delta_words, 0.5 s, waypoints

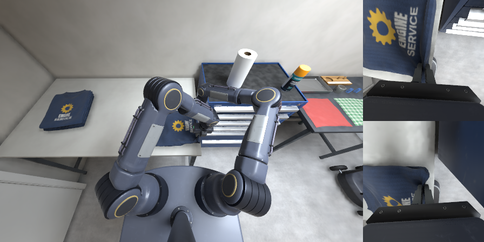R 101 708 514, -15 99 -4, 99 15 4, 5. L 107 708 348, -16 99 6, 99 16 4, 8. Base. Head 0 57. Camera 1587, 0 84 54, 100 0 0

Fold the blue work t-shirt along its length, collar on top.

R down 3 tipaway 0 open 20 L right 1 down 3 tipaway 0 open 17 B500500500
